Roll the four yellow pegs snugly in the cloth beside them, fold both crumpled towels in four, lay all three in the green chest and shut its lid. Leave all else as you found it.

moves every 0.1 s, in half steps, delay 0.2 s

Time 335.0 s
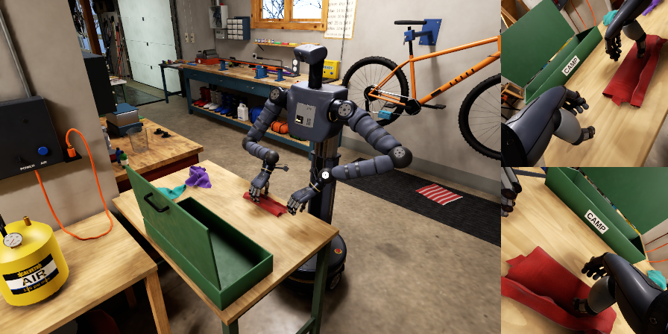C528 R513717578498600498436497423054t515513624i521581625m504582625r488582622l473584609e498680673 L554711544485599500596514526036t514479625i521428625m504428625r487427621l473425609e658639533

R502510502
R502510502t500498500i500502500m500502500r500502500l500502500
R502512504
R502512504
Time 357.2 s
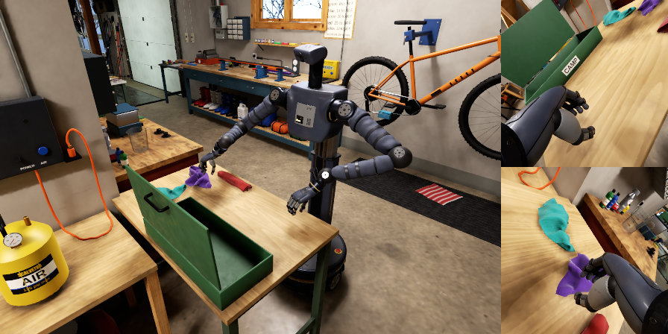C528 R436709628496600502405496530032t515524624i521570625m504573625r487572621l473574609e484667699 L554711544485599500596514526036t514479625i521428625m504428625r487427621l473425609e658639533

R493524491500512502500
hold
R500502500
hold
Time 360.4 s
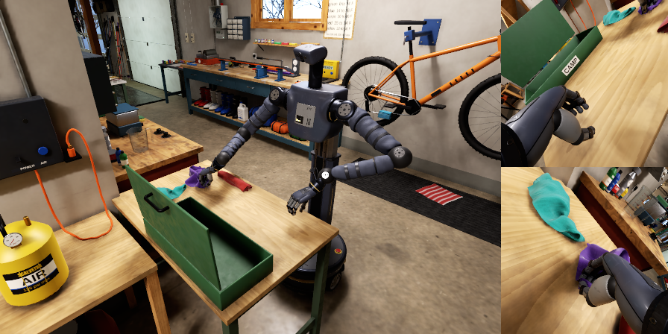C528 R434725627495600502407495538000t516546618i521560623m504563623r487564621l473566609e488672693 L554711544485599500596514526036t514479625i521428625m504428625r487427621l473425609e657639533

R498506500t502510496i499490497m500495499r500497500l500497500
R496508502t502509497r500497500l500498500
Rt502512495i500488496m500494499l500498500
R496508502t502513494r500498500
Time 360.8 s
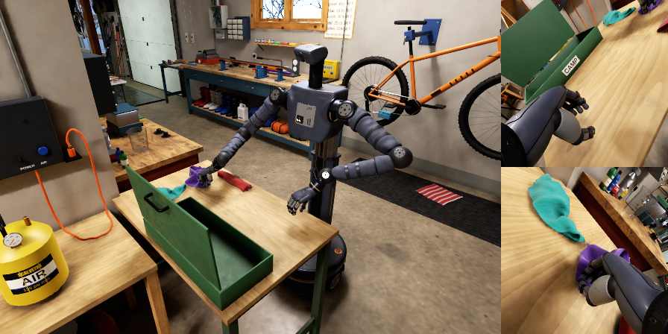C528 R433725627495600502407495537000t516546619i520559624m504561624r487559621l473561609e488672693 L554711544485599500596514526036t514479625i521428625m504428625r487427621l473425609e657639533

R496508502t502514494i500487496m501494498l500498500
R496508502t502515494m501494498r500498500
R496508502i499486495m501493498
R496510502t502516493r500498500l500499500
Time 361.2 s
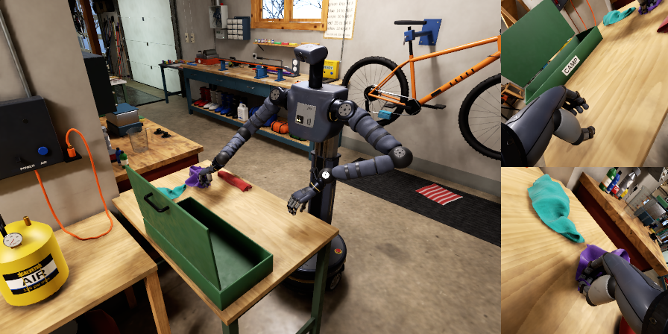C528 R433725627495600502407494537000t516545619i521559624m504560624r487558621l473559609e488672693 L554711544485599500596514526036t514479625i521428625m504428625r487427621l473425609e657639533

R496510504i499485494m500492497l500498500
R496508504t502517492
Rr500499500
hold
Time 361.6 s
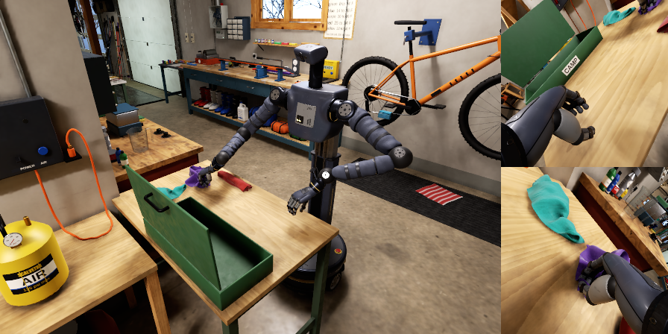C528 R432725628495600502407494537000t517546620i522559625m504560625r487556622l473557609e488672693 L554711544485599500596514526036t514479625i521428625m504428625r487427621l473425609e657639533

hold
Ri498484494
R498508502
hold
Rm500492497r500499500l500499500
hold
Rt502518492
hold
Ri499483494
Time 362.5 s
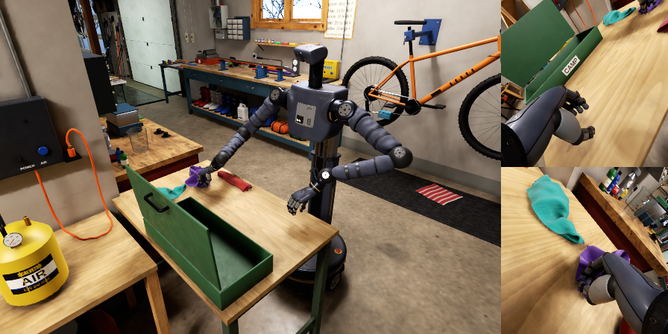C528 R432725627495600502407494537000t516546620i520560625m504560625r487554622l473556609e488672693 L554711544485599500596514526036t514479625i521428625m504428625r487427621l473425609e657639533

R500506504m501491496 L498498500
R498498504r500499500e502490500 L498490500e498484496
R498484504t503519491i500482493l500499500e502476500 L498476500e498472496
R500468500e500464500 L498464500e498462500
R502454500m500491497r500499500e498458500 L502456502e500458500
R500444500l500499500e498456502 L502446500e502452500
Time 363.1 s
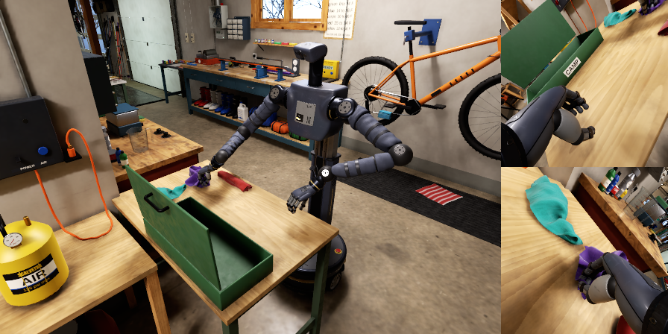C528 R432721628496600502407495537000t516546621i521560626m505558625r487553622l473555609e488667693 L553707544485599500596514526036t514479625i521428625m504428625r487427621l473425609e657633532

R500450500t502519490e498458500 L500450500e502456500
R500458500t502520490i498481492r500499500e500460500 L498458500e500460500
R500462500l500499500e500460500 L498462502e498460500
R500460500e500458500 L500460500e500458500
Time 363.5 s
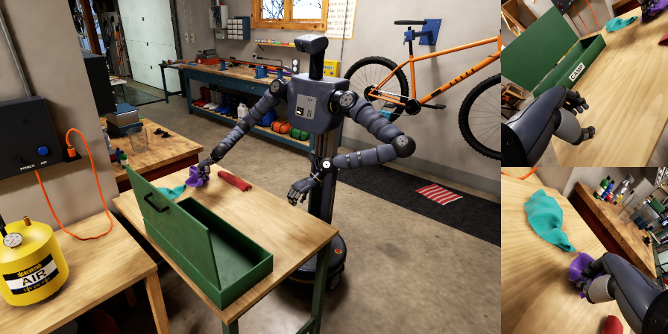C528 R432710628495600502407495537000t516546621i521560626m504558625r487553622l473554609e488658693 L554696544485599500596514526036t514479625i521428625m504427625r487427621l473425609e658624532

R500458500m500491496e500458500 L500458500e500458500
R500460500e500458500 L502460500e500460500
R500462500e500460500 L500460500e500460500
R500460500e500460500 L500460500e500460500
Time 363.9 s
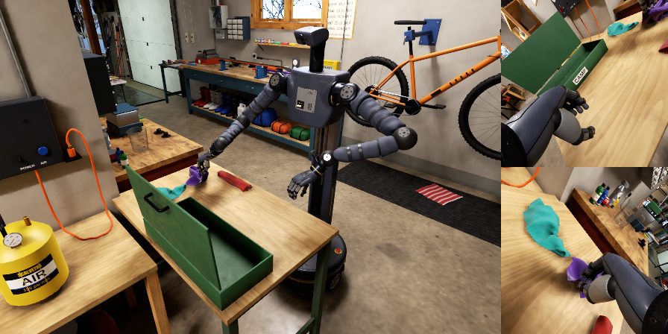C528 R432701628495600502407495537000t516546621i520560626m504557625r487552622l473554609e487649693 L554687544485599500596514526036t514479625i521428625m504427625r487427621l473425609e657615532

R500460500e500460500 L500462500e500460500
R500460500e500460500 L500460502e500460500
R500460502e500460500 L500460502e500462500
R500460502e502460500 L500460500e500462500
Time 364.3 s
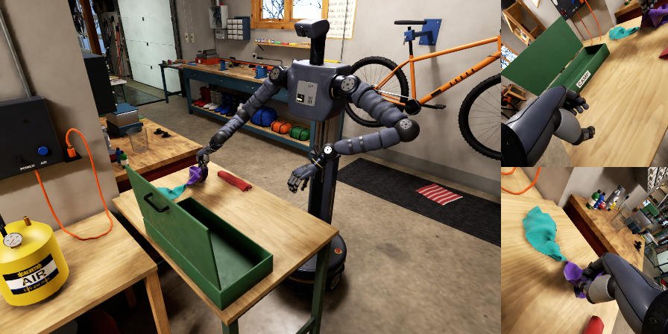C528 R432693628495600502407495537000t516546621i520560626m504557625r487552622l473554609e487640693 L554679544485599500596514526036t514479625i521428625m504428625r487427621l473425609e657606532

R500462500e502460500 L500462500e498460500
R500468500e502460498 L500466500e498462500
R500476500e502466498 L500478500e498472500
L500490500e498486500
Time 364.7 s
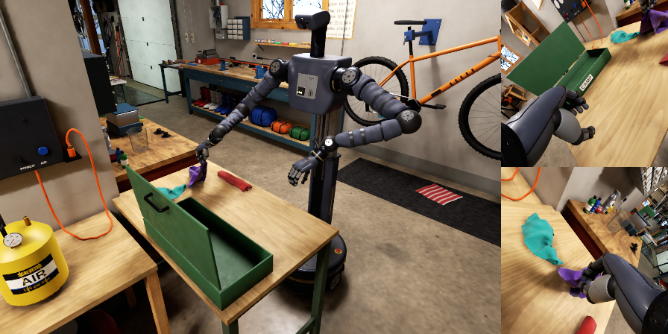C528 R432685628495600502407495537000t516546621i520560626m504557625r487552622l473554609e488632693 L554670544485599500596514526036t514479625i521428625m504427625r487427621l473425609e657597532

Le500496500
hold
hold
hold
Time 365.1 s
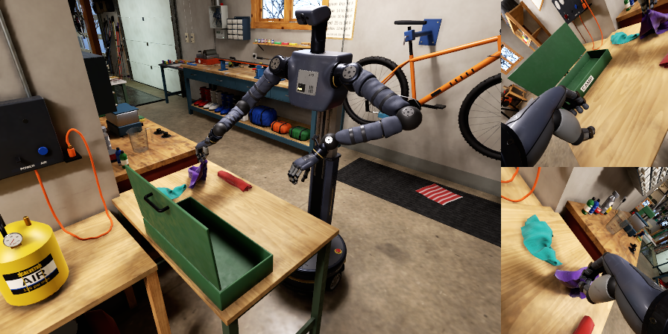C528 R432684628496600502407495538000t516546621i520560626m504557625r487552622l473554609e488629693 L553669544485599500596514526036t514479625i521428625m504427625r487427621l473425609e657596532

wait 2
R500490498500498502500
R502478496500494504500
R503460494501488508500
R507446491503482512500
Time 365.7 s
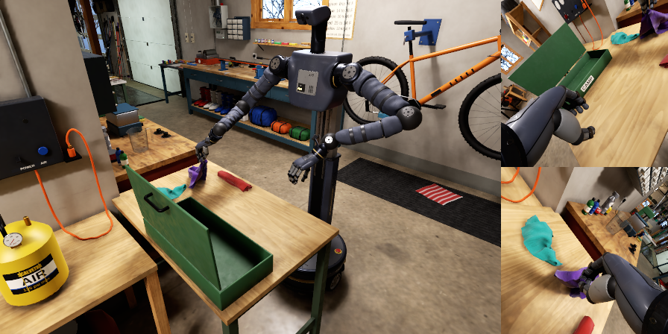C528 R432682628495600502407494536000t516546621i520560626m504557625r487552622l473554609e488629693 L553669544485599500596514526036t514479625i521428625m504427625r487427621l473425609e657596532

R511436487504478516500
R512432483502476516500
R516432480502474516500
R520434480504474516500e484480516
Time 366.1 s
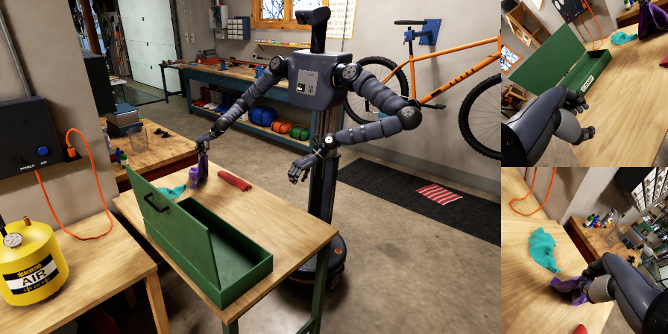C528 R433668625483599502404483521000t516546621i520560626m504557625r487552622l473554609e486626697 L554669544485599500596514526036t514479625i521428625m504427625r487427621l473425609e657596532

R522436477504476516500e483480512
R522438477502476516500
R525442475500474516500
R529444473500474514500
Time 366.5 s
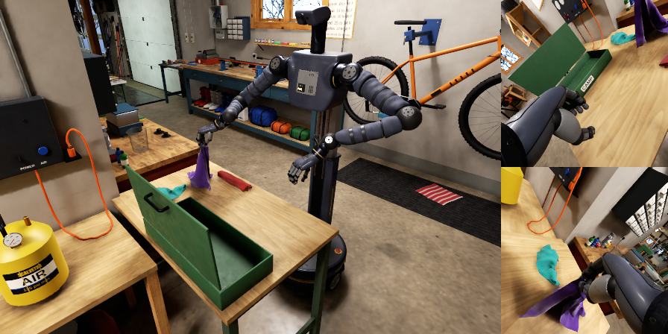C528 R437654620471596500404471502000t516546621i520560626m504557625r487552622l473554609e483622700 L553669544485599500596514526036t514479625i521428625m504427625r487427621l473425609e657596532

R533442470497474512500
R537442468497474512500
R540446463497474512500e490488497
R544450459497472512500e489490491
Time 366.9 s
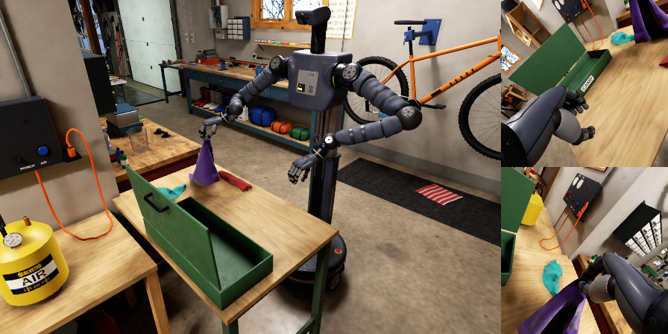C528 R444642613462592492409461484000t516546621i520560626m504557625r487552622l473554609e481620701 L553669544485599500596514526036t514479625i521428625m504427625r487427621l473425609e657596532

R546454459496472515500e493494489
R548462459495474513500e496498486
R548466459495474511500
R548472459497474508500
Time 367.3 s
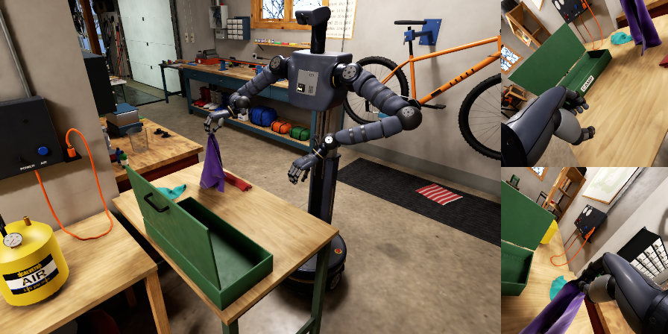C528 R453633605456588483417453469000t516546621i520560626m504557625r487552622l473554609e479619699 L553669544485599500596514526036t514479625i521428625m504427625r487427621l473425609e657596532

R548476457497476506500i500480492
R549476454495476507500
R551480454495476507500e497502474
R553482454496476504500
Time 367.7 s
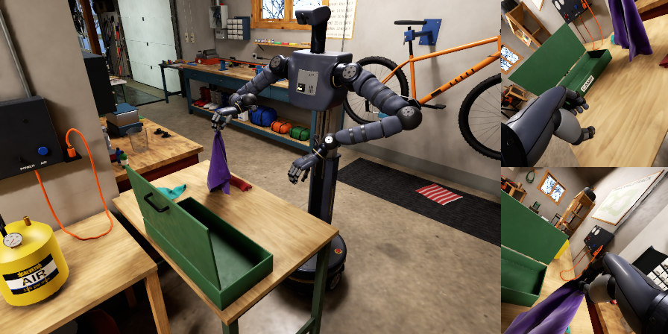C528 R463626595455585472427447456000t516547621i519560626m504557625r487552622l473554609e479620694 L554669544485599500596514526036t514479625i521428625m504427625r487427621l473425609e657596532

R552486456496478504500
R548490459496480504500
R535496470496484504500
R520498482498490502500
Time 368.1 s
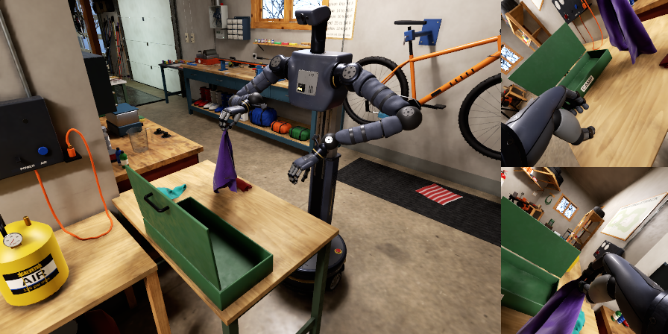C528 R474623585457582462438443446000t516547621i519560626m504556625r487552622l473554609e480621688 L553669544485599500596514526036t514479625i521428625m504427625r487427621l473425609e657596532

R509500493
hold
hold
hold
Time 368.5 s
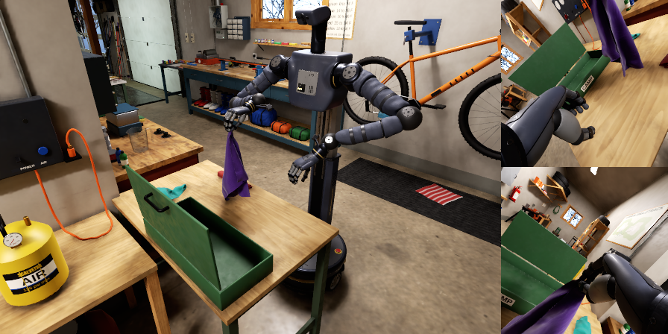C528 R478622581458581459442441443000t516547621i519560626m504556625r487552622l473554609e480622686 L553669544485599500596514526036t514479625i521428625m504427625r487427621l473425609e657596532

hold
hold
hold
hold
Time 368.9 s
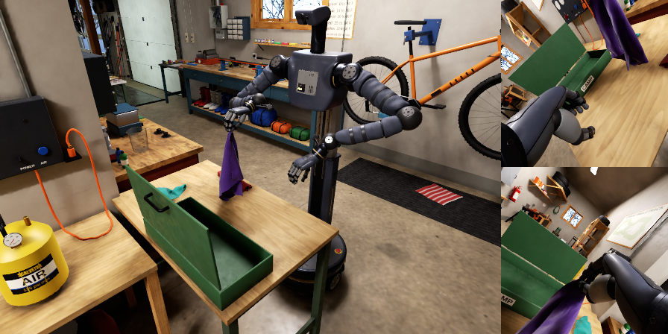C528 R478622581458581459442441443000t516547621i519560626m504556625r487552622l473554609e480622686 L554669544485599500596514526036t514479625i521428625m504427625r487427621l473425609e657596532

hold
hold
hold
hold
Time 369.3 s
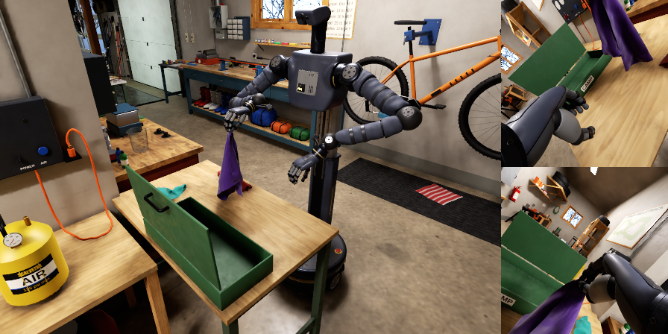C528 R478622581458581459442441443000t516547621i519560626m504556625r487552622l473554609e480622686 L554669544485599500596514526036t514479625i521428625m504427625r487427621l473425609e657596532

hold
hold
hold
hold
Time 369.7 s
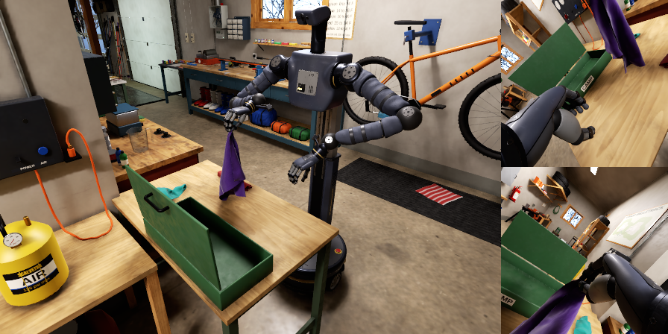C528 R478622581458581459442441443000t516547621i519560626m504556625r487552622l473554609e480622686 L554669544485599500596514526036t514479625i521428625m504427625r487427621l473425609e657596532

hold
hold
hold
hold
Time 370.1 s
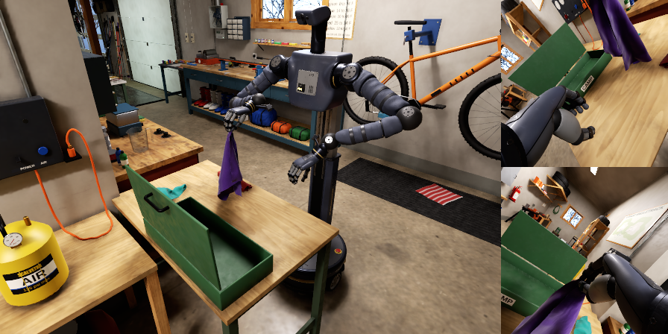C528 R478622581458581459442441443000t516547621i519560626m504556625r487552622l473554609e480622686 L554669544485599500596514526036t514479625i521428625m504427625r487427621l473425609e657596532

hold
hold
hold
hold
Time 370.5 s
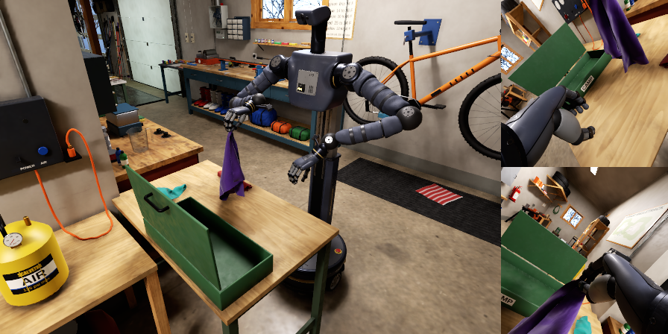C528 R478622581458581459442441443000t516547621i519560626m504556625r487552622l473554609e480622686 L553669544485599500596514526036t514479625i521428625m504427625r487427621l473425609e657596532

hold
hold
hold
hold
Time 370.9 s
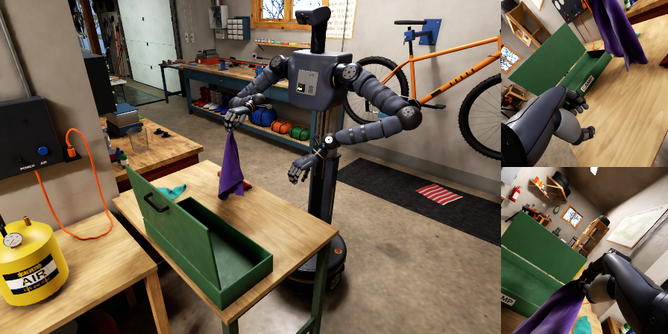C528 R478622581458581459442441443000t516547621i519560626m504556625r487552622l473554609e480622686 L553669544485599500596514526036t514479625i521428625m504427625r487427621l473425609e657596532

hold
hold
hold
hold
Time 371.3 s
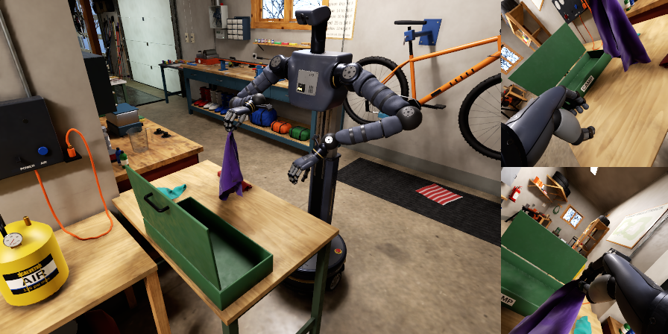C528 R478622581458581459442441443000t516547621i519560626m504556625r487552622l473554609e480622686 L554669544485599500596514526036t514479625i521428625m504427625r487427621l473425609e657596532

hold
hold
hold
hold
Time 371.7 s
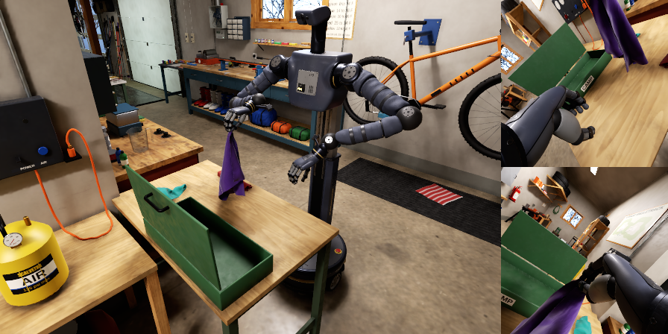C528 R478622581458581459442441443000t516547621i519560626m504556625r487552622l473554609e480622686 L553669544485599500596514526036t514479625i521428625m504427625r487427621l473425609e657596532

hold
hold
hold
hold
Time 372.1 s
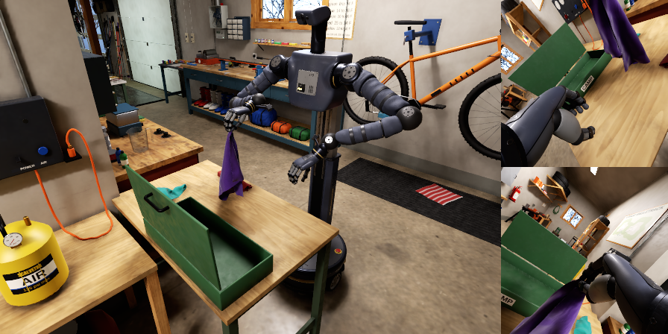C528 R478622581458581459442441443000t516547621i519560626m504556625r487552622l473554609e480622686 L553669544485599500596514526036t514479625i521428625m504427625r487427621l473425609e657596532

hold
hold
hold
hold
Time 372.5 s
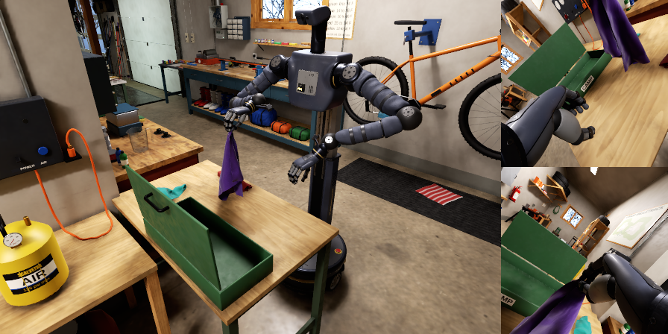C528 R478622581458581459442441443000t516547621i519560626m504556625r487552622l473554609e480622686 L553669544485599500596514526036t514479625i521428625m504427625r487427621l473425609e657596532

hold
hold
R500496500498498500500 L498500500504500500500t501501500i500499500m500499500r500499500
R498492498498494500500 L492498499506498501500t501502500i500498500m500498500r500498500l500499500
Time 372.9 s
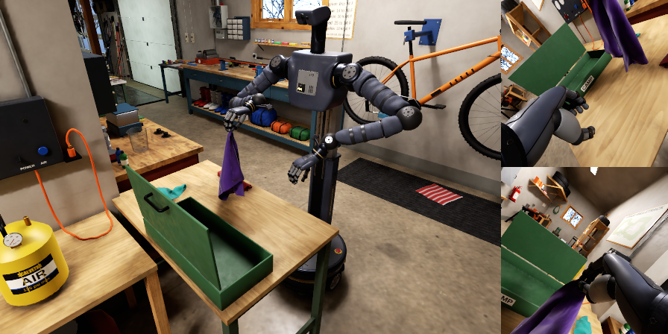C528 R478622581458581459442441443000t516547621i519560626m504556625r487552622l473554609e480622686 L554669544485599500596514526036t514479625i521428625m504427625r487427621l473425609e657596532

R498486496498490502500 L483498496512494503500
R497480492498488502500 L477496494517490504500t500502500i500498500m500498500r500498500l500498500
R495478490498486500500 L473496495521488506500
R495476490498482500500e481472514 L471496495523488506500t500502500i500498500m500498500r500498500l500497500
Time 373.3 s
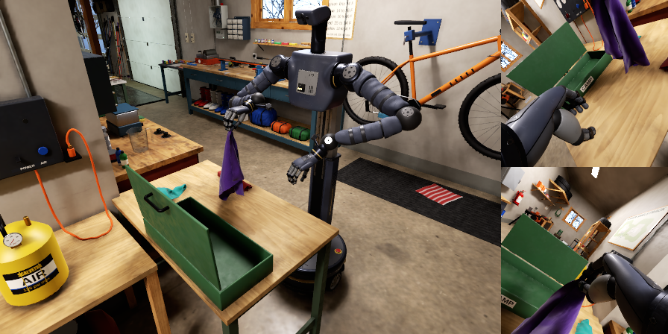C528 R478620581460580456446440441000t517547621i519560626m504556625r487552622l473554609e479620688 L551669543484599506595513529040t515480625i521426626m504426625r487425621l473424609e655596532

R495474492498482502500e480470516 L471496493523488506500t500502500l500498500
R495472492496482502500e484472516 L471496493523488506500t500503500i500498500m500498500r500498500l500498500
R495474490496482500500e485474514 L469498495523486506500
R495474490496484500500 L471498495523486506500t500502500i500498500m500498500r500498500l500498500
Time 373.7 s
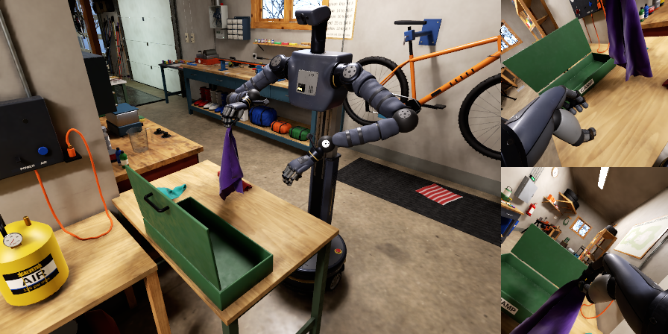C528 R477614578466579449455439435000t517547621i519560626m504556625r487552622l473554609e475614691 L544668543478595523590511541044t515483625i521423626m504423625r487423621l472421609e652598531

R495474490496484502500 L471496493523488506500
R497474490496482502500 L471496493523488506500t500502500i500498500m500498500r500498500l500498500
R497474490498482500500 L471498495523488506500
R497474490498482500500r500499500 L471498495523488506500t500503500i500498500m500498500r500498500l500498500
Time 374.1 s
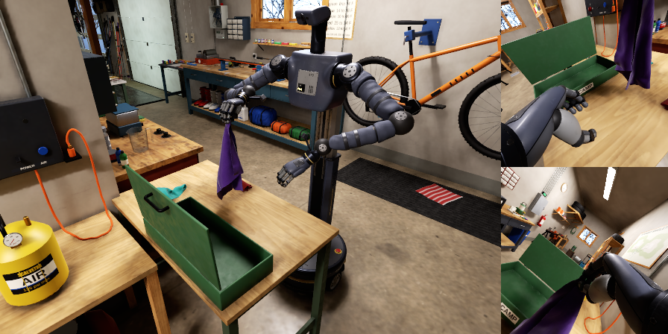C528 R476609575472577443465436431000t517547621i519560626m504556625r487552622l473554609e472609693 L537667542472589536586506551048t515485625i521421626m504421625r487421621l472419609e648600530

R495474490496482502500 L471498493523486506500t500502500
R495474490496482502500 L471498495523486506500t500502500i500498500m500498500r500498500l500498500
R495474490496484500500 L471498495523488506500
R495474490498484500500 L471498495523488506500t500502500i500498500m500498500r500498500l500498500
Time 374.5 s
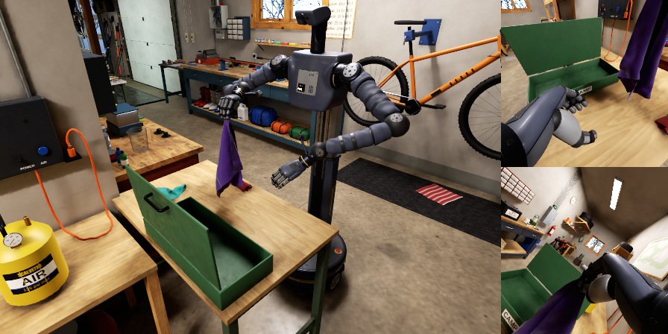C528 R476603573479576438475435429000t517547621i519560626m504555625r487551622l473554609e469604695 L530666541464580548580500560053t515487625i521420626m504419625r487419621l472417609e644602529

R497476490498484502500 L473498495523488506500
R495478492496486502500 L477498496519488506500r500498500
R498484496498490500500 L484500498513492505500
R500490498498494500500 L492500499508496501500
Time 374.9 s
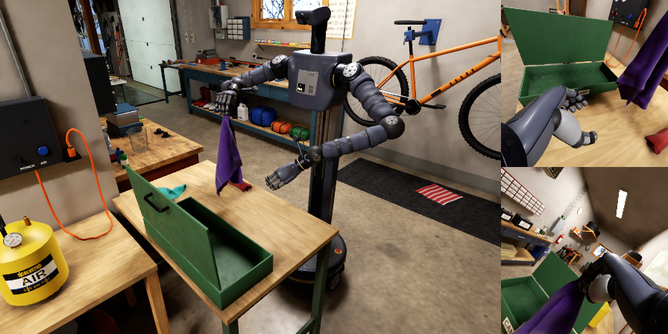C528 R475598571485574435484433427000t517547621i519560626m504555625r487551622l473554609e467598696 L524665541456570557575493566056t515489625i522418626m504418625r487417621l472415609e640604529

R500494498498496500500 L496498498504498502500
hold
hold
hold
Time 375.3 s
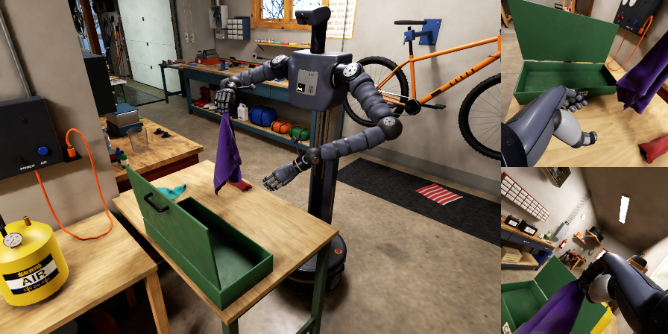C528 R475596570487574434486432428000t517547621i519560626m504555625r487551622l473554609e467596696 L523665540454567559573491568056t515489625i522418626m504417625r487416621l472415609e639605529

hold
hold
hold
hold
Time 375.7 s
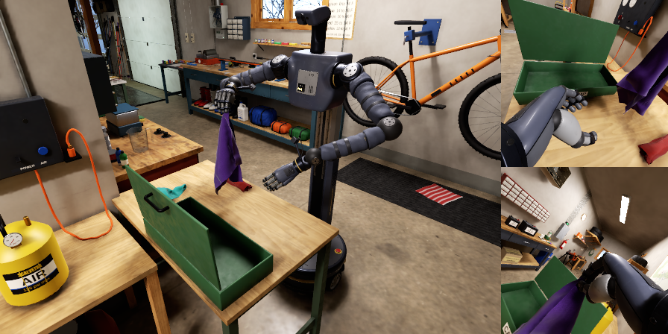C528 R475596570487574434486432428000t517547621i519560626m504555625r487551622l473554609e467597696 L523665540454567559573491568056t515489625i522418626m504417625r487416621l472415609e639605529

hold
hold
hold
hold
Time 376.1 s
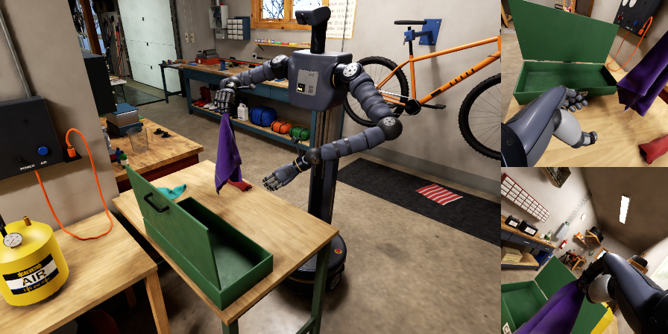C528 R475596570487574434486432428000t517547621i519560626m504555625r487551622l473554609e467597696 L523665540454567559573491568056t515489625i522418626m504417625r487416621l472415609e639605529

hold
hold
hold
hold
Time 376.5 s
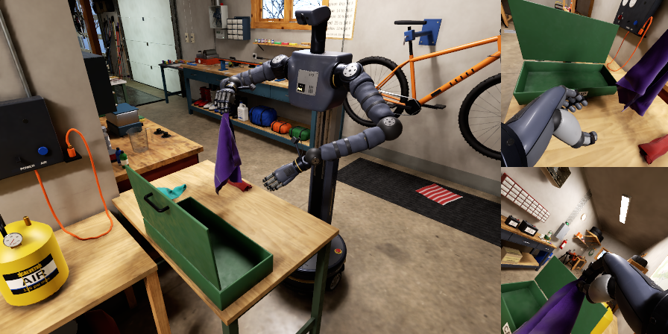C528 R475596570487574434486432428000t517547621i519560626m504555625r487551622l473554609e467597696 L523665540454567559573491568056t515489625i522418626m504417625r487416621l472415609e639605529

hold
hold
hold
hold
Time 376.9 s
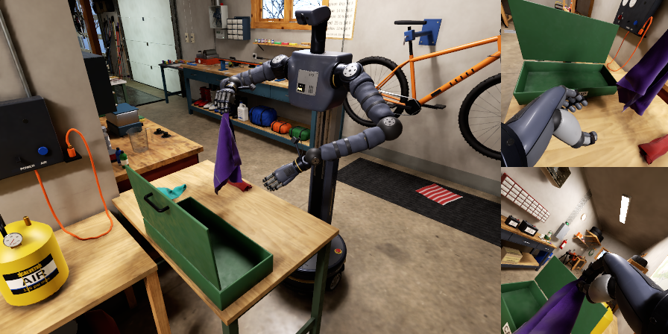C528 R475596570487574434486432428000t517547621i519560626m504555625r487551622l473554609e467597696 L523665540454567559573491568056t515489625i522418626m504417625r487416621l472415609e639605529

hold
hold
hold
hold
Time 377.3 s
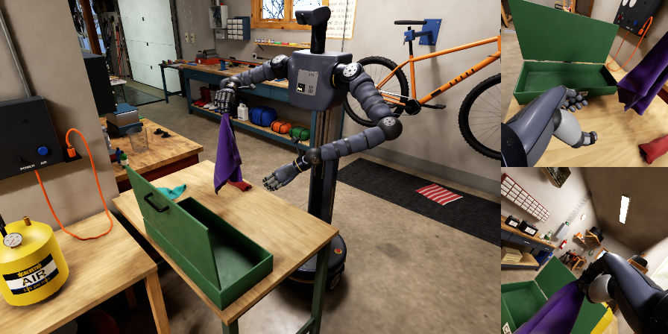C528 R475596570487574434486432428000t517547621i519560626m504555625r487551622l473554609e467597696 L523665540454567559573491568056t515489625i522418626m504417625r487416621l472415609e639605529

hold
hold
hold
hold
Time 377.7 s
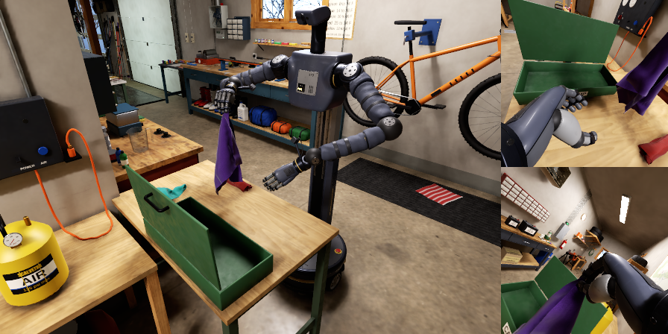C528 R475596570487574434486432428000t517547621i519560626m504555625r487551622l473554609e467597696 L523665540454567559573491568056t515489625i522418626m504417625r487416621l472415609e639605529

hold
L494500505
L489500509502498500500
L478502519502496502500
L469502528502494504500r500501500
R500500502 L462504534504492504500
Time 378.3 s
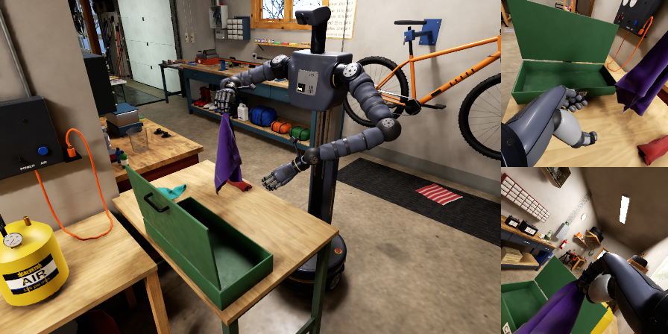C528 R475596570487574434486433428000t517547621i519560626m504555625r487551622l473554609e467597696 L519666543452566559572491569056t515489625i522418626m504417625r487416621l472415609e637608530

L459506533504492504500
L461508532504492504500
L461508532504490504500t500499500i499501500l500501500
L461510532504490504500m500501500
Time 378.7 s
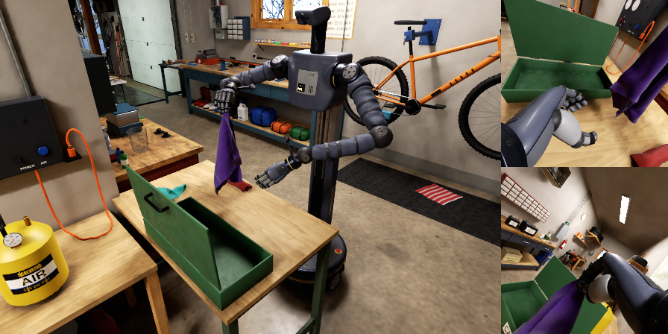C528 R475596571487574434486432428000t517547621i519560626m504555625r487551622l473554609e467597696 L512667549448563558569491572056t515489625i522418626m504417625r487417621l472415609e632618536

L464512534505492506500
L464512534505492506500
L463512532504490504500r500501500
L465514532504490504500
